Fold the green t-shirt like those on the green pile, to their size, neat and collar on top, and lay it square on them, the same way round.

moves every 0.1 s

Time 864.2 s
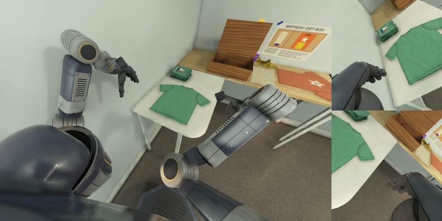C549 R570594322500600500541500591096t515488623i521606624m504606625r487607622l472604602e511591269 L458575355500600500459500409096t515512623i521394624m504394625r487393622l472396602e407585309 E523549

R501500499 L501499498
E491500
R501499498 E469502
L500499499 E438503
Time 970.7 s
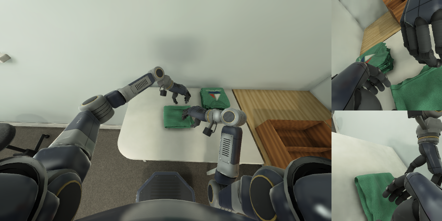C554 R530626325481598508436482575043t515518624i521576626m504576625r488576622l472578609e553628244 L524626360516599495401516496043t515483624i521424625m504424625r487423621l472422609e435581312 E500554

R480496498499515501500t500499500r500501500 L478496497498500502500i500499500e486496498
R480496498499516502500t500499500i500501500m500501500r500502500 L478496497t500501500i500499500m500499500r500499500l500499500e484495498
R479497497498516502500t500499500i500501500m500501500r500501500 L477496498499500502500i500499500r500499500
R479497497498516502500i500502500m500501500r500501500l501501500 L476497498498500502500t500502500i500498500m500498500r500499500l500499500
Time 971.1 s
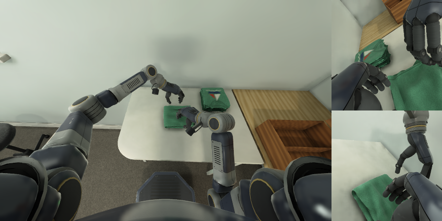C554 R521625324481598509456483588045t515517624i521577626m504577625r488578622l472580609e552628239 L514625360513599493401513495045t515483624i521423625m504423625r488422621l472421609e428579311 E500554

R479497498498517502500t500499500m500501500r500501500 L476497498498500501500i500499500r500499500
R479498498498517501500t500499500m500501500l500501500 L477497498498500501500i500499500r500499500l500498500
R479498498498517501500t500499500m500501500r500501500 L477498498498500502500r500499500
R479498498498517502500t500498500i500501500m500501500r500501500l500501500 L477498498498500502500t500501500i500499500m500499500r500499500
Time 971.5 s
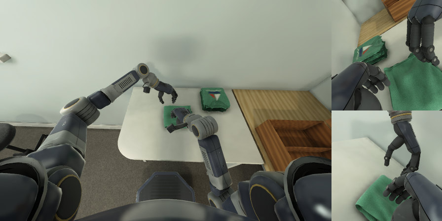C554 R512624324482598511481485597047t515516624i521578626m504578625r488579622l472581609e554628239 L503624359511599490401510495048t515485624i521422625m504422625r488421621l472419609e422580309 E500554

R479498498498517502500m500501500r500501500 L476498498r500499500
R479499497498517502500i500501500m500501500r500501500l500501500 L476499497499500502500t500501500i500498500r500498500l501499500e487498495
R480500498498517502500m500501500r500501500l500501500 L477500497498500502500r500499500e488495496
R480500498498516502500t500499500i500501500m500501500r500502500l500501500 L478499498498500502500t501502500m500499500r500499500l500499500
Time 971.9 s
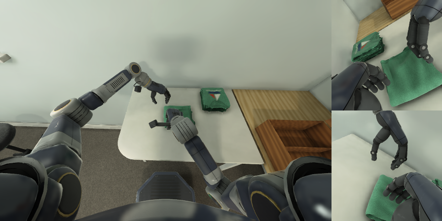C554 R502624323482598513507488599050t515514624i521579626m504579625r488580622l472582610e554628247 L492624359509599488400508495050t514485624i521420625m504421625r488420621l473418609e416579307 E500554

R480500498498516502500m500501500r500501500 L478500498498499502500r500499500
R480500498498516501500t500498500i500502500m500501500r500501500l500501500 L478500498i500499500m500498500l500499500
R480500498498516501500t500499500m500501500 L478500498498500501500
R481501498498516502500t500499500m500501500r500501500l500501500 L478501497498500502500t500501500i500499500r500499500l500499500
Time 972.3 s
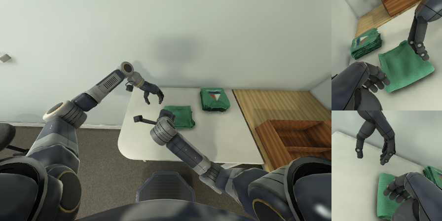C554 R493625323484598515532491594052t515513624i521581626m504580625r487581622l472583610e549626260 L482624358507599485400506494052t515487624i521419625m504419625r488419621l473417609e411579304 E500554

R482501498498515502500m500501500l500501500 L479501497l500499500
R482501498498514502500t500499500i500501500m500502500r500502500l500501500 L481501498499500501500t500501500i500499500m500499500r500498500l500499500e492497496
R483501498498514501500m500501500 L481501498498500501500
R484501498498514501500t500498500i500501500m500501500l500501500 L481501498498500502500t500502500i500498500m500499500l500499500
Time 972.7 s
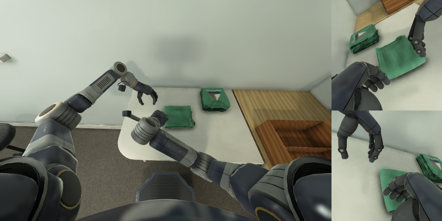C554 R485625323485598516552494585054t515512624i521582626m504582625r487583622l472584609e540622269 L473625358505598483400504493054t515488624i521419625m504418625r488417621l472416609e407578302 E500554

R484501498499513502500 L483501498
R485501499499512502500i500501500m500501500r500501500l500501500e474495496 L483501498499500501500m500499500r500499500l500499500
R486501498498511501500e469497484 L484501498499500502500
R487502497498510501500t500499500i500502500m500502500r500501500l500501500e470496482 L486501498499500502500t500501500i500499500m500498500r500499500l500499500
